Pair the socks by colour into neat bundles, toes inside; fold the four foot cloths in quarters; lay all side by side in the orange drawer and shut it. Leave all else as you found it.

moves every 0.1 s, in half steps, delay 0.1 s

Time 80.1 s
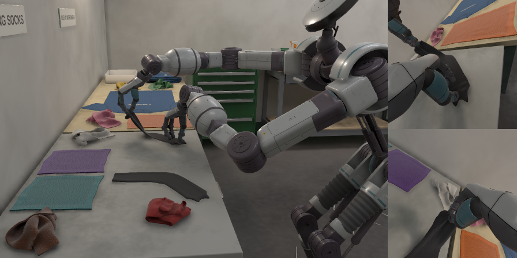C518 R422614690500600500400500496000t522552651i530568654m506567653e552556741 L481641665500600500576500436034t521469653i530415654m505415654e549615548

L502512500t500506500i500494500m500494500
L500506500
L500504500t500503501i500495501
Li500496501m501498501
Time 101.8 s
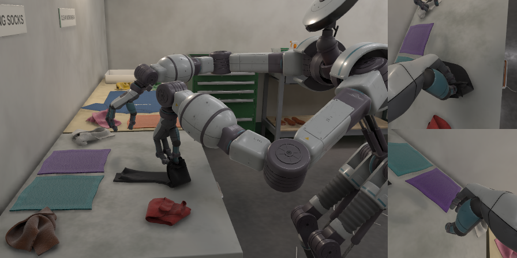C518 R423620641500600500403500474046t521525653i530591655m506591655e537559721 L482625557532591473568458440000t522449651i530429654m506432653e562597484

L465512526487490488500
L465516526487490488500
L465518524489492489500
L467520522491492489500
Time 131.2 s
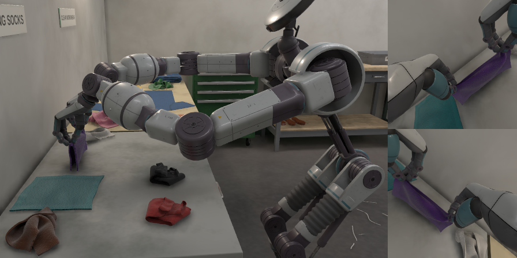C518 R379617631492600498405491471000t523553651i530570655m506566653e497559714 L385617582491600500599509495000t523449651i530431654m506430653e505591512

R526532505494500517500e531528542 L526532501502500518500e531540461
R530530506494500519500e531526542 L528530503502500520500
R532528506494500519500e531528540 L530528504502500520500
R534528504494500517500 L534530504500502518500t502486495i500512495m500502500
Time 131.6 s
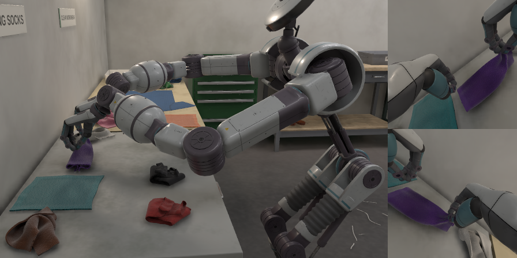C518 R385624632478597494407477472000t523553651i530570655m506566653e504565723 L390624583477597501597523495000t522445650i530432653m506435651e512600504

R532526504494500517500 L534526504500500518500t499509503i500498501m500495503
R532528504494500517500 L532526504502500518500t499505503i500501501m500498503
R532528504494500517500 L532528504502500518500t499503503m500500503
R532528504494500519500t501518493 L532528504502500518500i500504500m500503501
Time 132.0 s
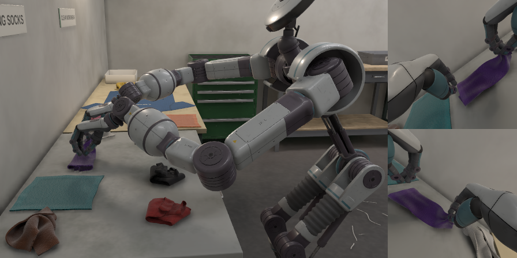C518 R391629632465593489411464473000t523553651i530570655m506566653e511573730 L397629583463593502593537495000t521450653i530432654m506433654e520609498

R534526506494500517500 L532526504502500518500t500498500i500502500m500501500
R530524504496498516500 L530524504500500516500t501488496i499510497m500504498e532530484
R516514502m501495497 L518514502t503478491i499515494m500507496e517514490
Lt503478491i499515494
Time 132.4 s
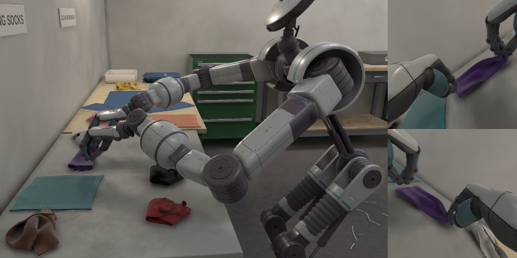C518 R396633633456589487415454474000t523553651i530570655m506567653e518581734 L402633584453588502588547496000t521447652i530435654m506437653e526616495

L498502500t502487495i500510496m500503499
L500500500500500500500t501495498i500505498m500500501
Lt501501500i500501500m500498502
Li500501500m500499501
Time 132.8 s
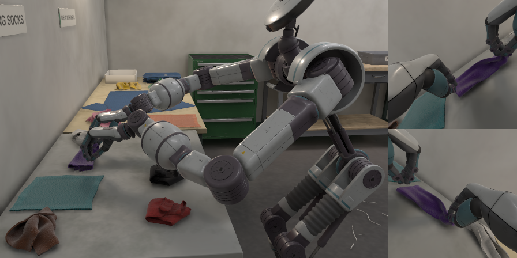C518 R396633633456589487415454474000t523553651i530570655m506566653e518581734 L402633584453588502588547496000t520448652i530434655m505437654e526616495

L503496494500502498500t501501500i501500500m501498500
R500500500 L506492485500506498500t500501500
L509486475500510496500t500505500i500496500m500495500
L511486473500512496500t500506501i500493501m500495501
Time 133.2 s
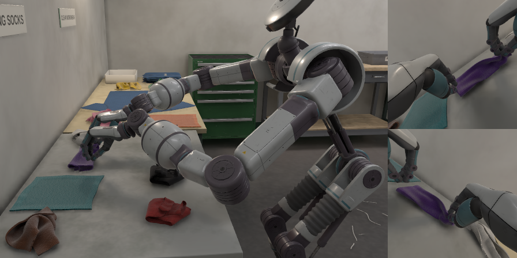C518 R396633633456589487415454474000t523553651i530570655m506566653e518581734 L404631582455589504589545492000t520451653i531434655m506434654e527614491

L509488475500512496500t501505500i499495500m500495500
L507492473499512494500m500497500
L505492474499512494500t500503500i500498499m500496500
L503494472499514494500t500502501i500498500e507468463
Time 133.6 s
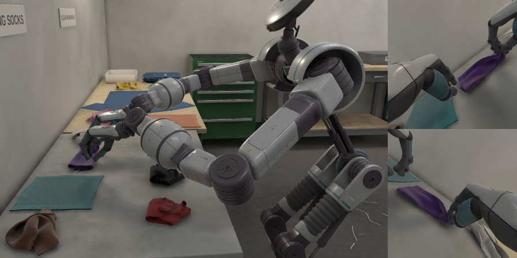C518 R396633633456589487415454474000t523553651i530570655m506566653e518581734 L405629576458591507589542484007t521456653i530428655m506429654e529610484

L503498472501514494500t500504500i500496500m500496500e507468463
L502498470501514494500
L499500472499516494500t500503500i500497500m500497500
L497500471499518494500i500498500
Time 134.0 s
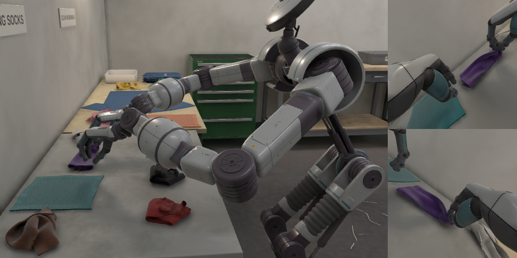C518 R396633633456589487415454474000t523553651i530570655m506566653e518581734 L406629570463592511588538473015t521459653i530425655m506425654e530603477

L498500469499518494500t500503500i500497500m500496500
L498500469499518494500i500497500m500497500
L496500469499518494500t501503500i500497500m500497500
L494502469497520492500
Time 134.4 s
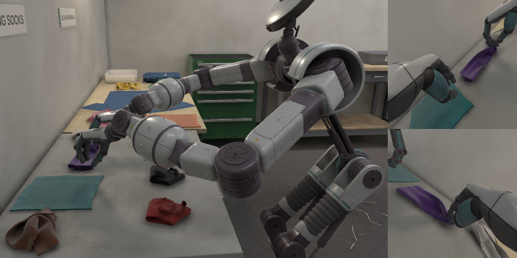C518 R396633633456589487415454474000t523553651i530570655m506566653e518581734 L406629564469594514586534461021t521462653i530421655m506421654e531596471

L492504469497520492500t500504500i500497500m500497500
L490506469497522492500t500503500e494460487
L490506469497522494500t500503500i500497500m500497500e491464491
L488506466497522494500t500505500i500495500m500495500
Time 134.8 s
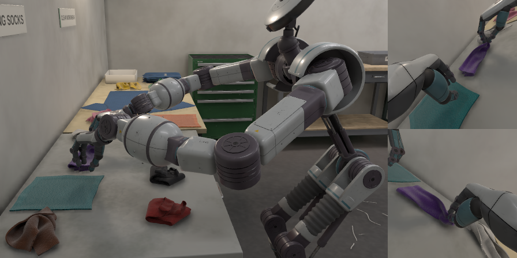C518 R396633633456589487415454474000t523553651i530570655m506566653e518581734 L404630558476596515580529447028t521466653i530418655m506418654e530588468

L491508475497518494500t500508500i500492500m500492500
Lt500510500i500490500m500490500
hold
hold
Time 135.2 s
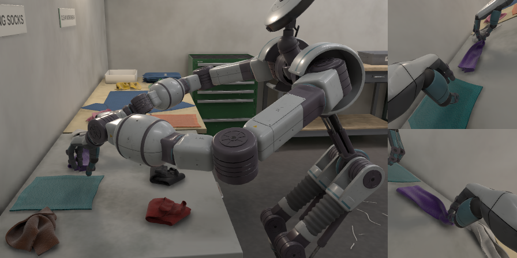C518 R396633633456589487415454474000t523553651i530570655m506566653e518581734 L403631554480597516576526440047t521475653i530408655m506408654e528586469

hold
hold
L487492510497490494500
L474484519492482487500i500501500m500501500
R500500502 L467480526488478484500
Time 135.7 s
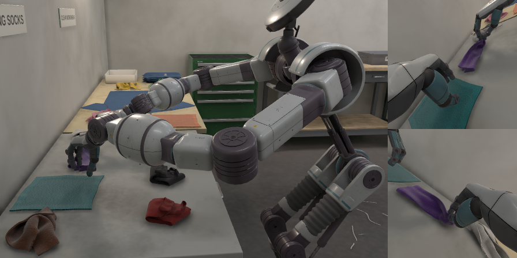C518 R396633633456589487415454473000t523553651i530570655m506566653e518581734 L401630555482597514580522444050t521477653i530407655m506407654e524584472

L469484526488478482500t500499500
L470486529490478485500
L470488529490478485500i500501500m500501500
L470492531490478485500
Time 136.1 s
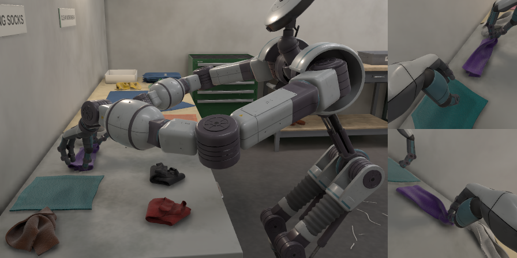C518 R396633633456589487415454474000t523553651i530570655m506566653e518581734 L395627561493600504590508456048t521476653i530408655m506408654e514579483

L470494533492478485500t500499500
L474496535494480483500t500497500i500502500e458472567
L474498535494480483500t500499500i500501500m500501500e459470572
L471500539494478485500t500498500i500502500
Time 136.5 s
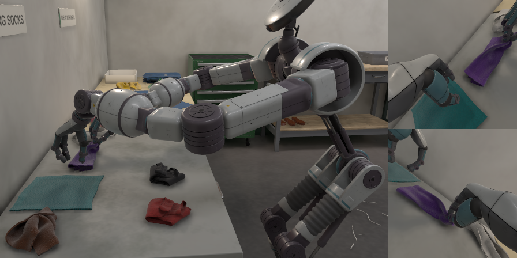C518 R396633633456589487415454474000t523553651i530570655m506566653e518581734 L389626568506600499595494471045t521475653i530409655m506408654e505573498

L472506545494476485500t500499500i500501500
L472510551494474483500t500498500i500502500
L469512555496472483500t500499500i499500500m500501500
L471514555498474486500t500498500i500502500
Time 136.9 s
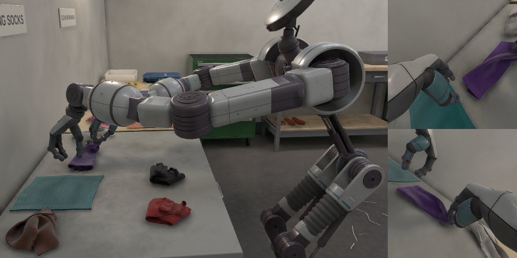C518 R396633633456589487415454474000t523553651i530570655m506566653e518581734 L384628577520598498597480489043t521473653i530411655m506409654e497569520

L476518549498478486500t500501500i500499500
L483520538497484488500t500501500
L488520529499490492500i500499500
L492522517498494496500
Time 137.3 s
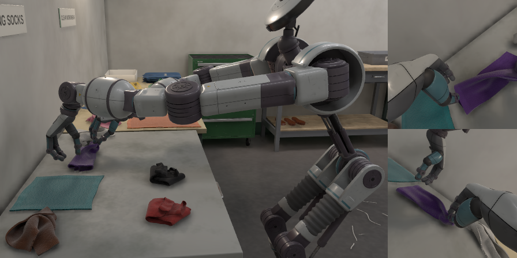C518 R396633633456589487415454474000t523553651i530570655m506566653e518581734 L380631587531595501595469504043t521474653i530410655m506410654e494567543

L495524507500498498500
L500526504500500498500
L500528502500500498500
L500524504500502498500
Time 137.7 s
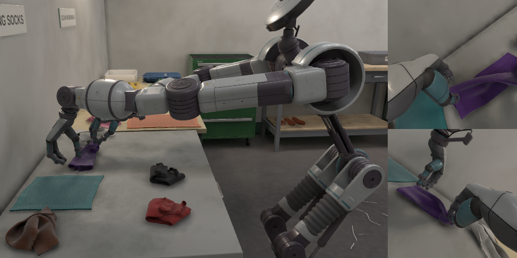C518 R396633633456589487415454473000t523553651i530570655m506566653e518581734 L379637589533594502594467505043t521474653i530410655m506410654e494568551

L498518502t500499500i500501500m500501500
L500510502498500500500t500497500i500502500
Lt500499500i500501500
L502504498
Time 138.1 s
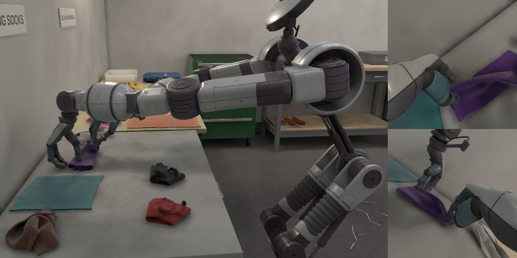C518 R396633633456589487415454474000t523553651i530570655m506566653e518581734 L379640589534594502594466505040t522472653i530412655m506411654e494568554

Lt500495499i500503499m500502500
L504504500t500499500i500501500m500501500
L504502500t500496500i500504500m500504500
L506502499m500504501
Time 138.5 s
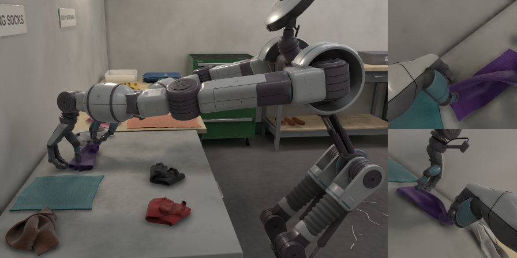C518 R396633633456589487415454474000t523553651i530570655m506566653e518581734 L380641589534594502594466505037t522470653i530413654m506412654e494570552

L506502501t500495500i500505500m500505500
L506502501i500504500m500505500
L506502501t500496500i500505500m500505500
L504500500t500494500i500504500m500505500
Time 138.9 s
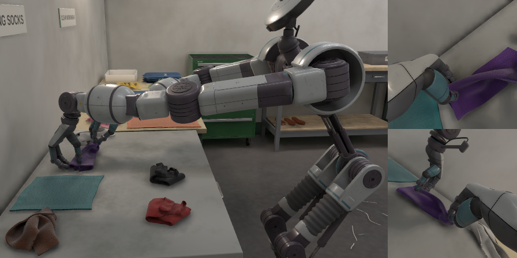C518 R396633633456589487415454474000t523553651i530570655m506566653e518581734 L381641589534594501594466505027t522465653i530419654m506418654e494571548

L504500500t500496500i500505500m500505500
L504500500t499494500i500504500m500505500
L506500501t499497500i500504500m500505500
L504500498t500496500i500504500m500505500
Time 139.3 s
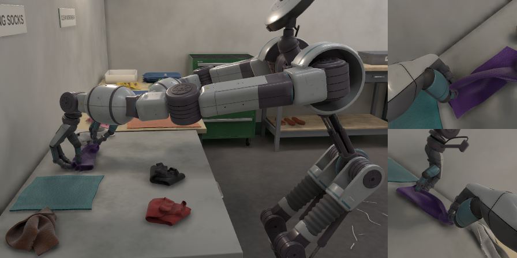C518 R396633633456589487415454474000t523553651i530570655m506566653e518581734 L382641589534594502594466505015t521460653i530424654m506424655e494572546

L504502498t500496500i500504500m500505500
Lt500496500i500505500m500505500
Lt500496500i500505500m500505500
Lt500495500i500505500m500505500
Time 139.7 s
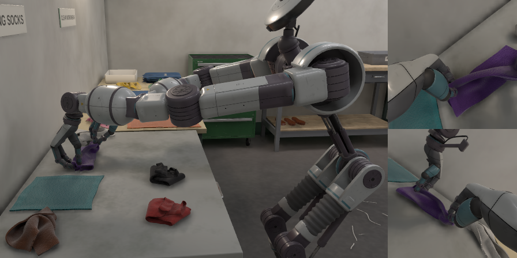C518 R396633633456589487415454474000t523553651i530570655m506566653e518581734 L383641589534594502594466505006t521456653i530429655m506430655e494572544

Lt500495500i500506500m500506500
Lt500493500i500506500m500506500
Lt500497499i500508499m500506499
Lt501490497i500507498m500504498
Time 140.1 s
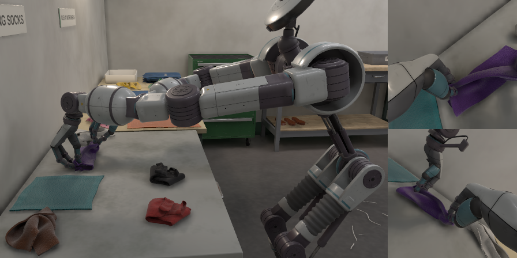C518 R396633633456589487415454474000t523553651i530570655m506566653e518581734 L383641589534594502594466505003t521457655i530432656m506435656e494572544

Lt502478493i499514495m500508496
Lt503469489i499518492m501510494
Lt503467488i498520491m501511494
Li498520492
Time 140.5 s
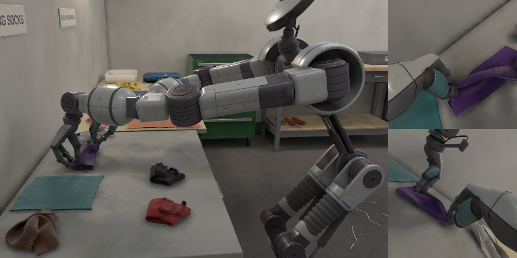C518 R396633633456589487415454474000t523553651i530570655m506566653e518581734 L383641589534594502594466505000t521456654i531434656m506436655e494572544

hold
L500500500
hold
hold
R494492499500500496500t501515494i500485494m500496498 L506484501500500504500t504472490i501518493m501509496e503494462
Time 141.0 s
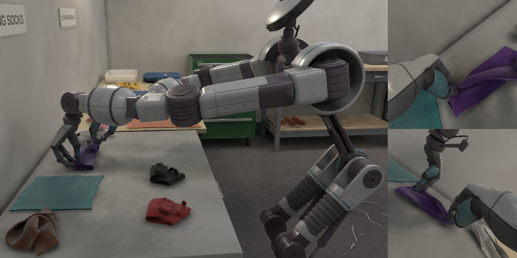C518 R396633633456589487415454474000t523553651i530570655m506566653e518581734 L383641589534594502594466505000t520456655i528434656m506437655e494572544

R490484499503500490500t500512495i500487495 L512468499501500510500t503474491i501516494m501508496e503492428
R486478496503500488500t500511496i499488496m500497499 L515460494501500512500t503476492i501515494
R487478494503500488500t500510497i499489496m500498499 L513462494501500512500t503477493i501514495m501507497
R484478498504500486500t500509497 L508464497501500512500t502478493i501513495
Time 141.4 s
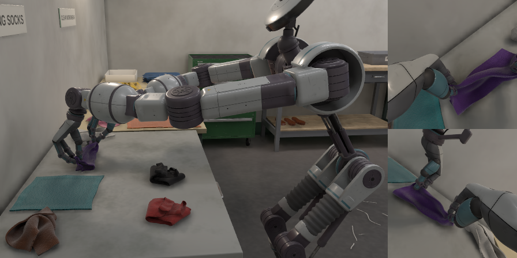C518 R394630633462592488413460473000t523552652i530570655m506566653e514575732 L385635589527596501596473505001t521456655i529434656m506436655e495570530

R480476500504502486500t500509497 L502464498498500514500t502479493
R474472497504502486500t500508497i499490497 L500464496498502514500t502479494i499513495
R472472495506502487500 L499466494501502512500t501480494i499512495m500507496
R468468494506502487500i499491497 L497466490501502512500
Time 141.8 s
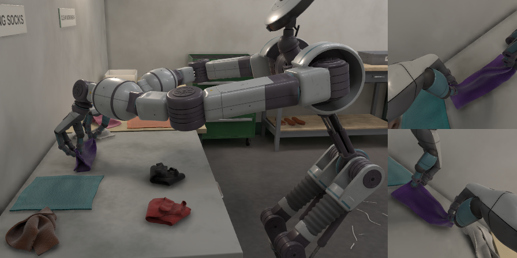C518 R390625632471595491409469473000t523552652i530570655m506566653e508568727 L385627588517599500598483505001t521456655i530434656m506436656e496569521

R466470494504500486500 L497466492501502512500
R466470496503500488500e470466468 L497468492501500512500t501481494
R468472494503502488500t500508497 L495470493501500512500e505486472
R468474494503502488500 L493472493498502514500
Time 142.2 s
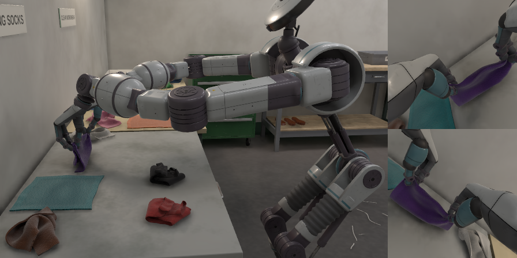C518 R383619631480598494406479472000t522551652i530569655m506566653e502562720 L384620587507600501600492504001t521455655i531433656m506435656e498567515

R466476494503502490500 L489472493498502514500i499513496
R464480496503502492500m500499500 L485478492501502512500
R464482496503502492500 L479478491501502512500
R465482494503502492500 L477480491501502512500
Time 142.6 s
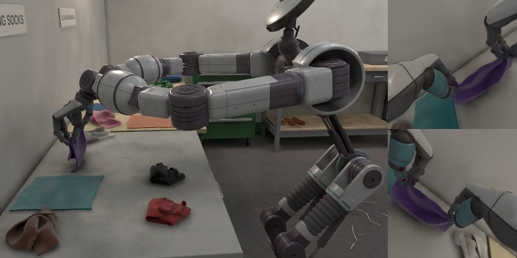C518 R376614630487599496404487473000t522551652i529569655m506566653e496559712 L381614585498600500600502503001t521456655i531434656m506436656e498565512

R466484494503502492500 L477480491501502510500
R478490497 L485488492499500506500
hold
hold
